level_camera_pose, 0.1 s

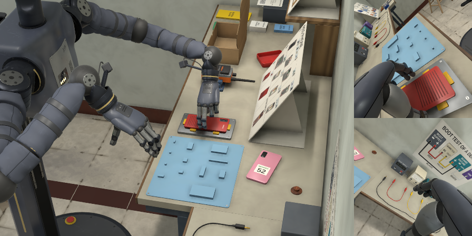R -145 973 1154, 0 100 0, 97 0 -23, 96, tips 15 -12 123, 21 106 124, 4 106 125, -13 107 122, -28 104 102. L 51 1299 1678, 4 100 -2, 21 1 98, 76, tips 15 -1 124, 24 -93 125, 6 -92 126, -10 -40 66, -21 -39 59. Base. Camera 1339, -2 61 79, 100 4 0
R464743539500600500597500477096t500500500i500500500m500500500r500500500l500500500 L513825669504600498521501598076t500500500i500500500m500500500r500500500l500500500 B500500500

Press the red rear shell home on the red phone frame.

R464743538 L513825669503600499521500598053t500488500i500513500m500512500l500500499
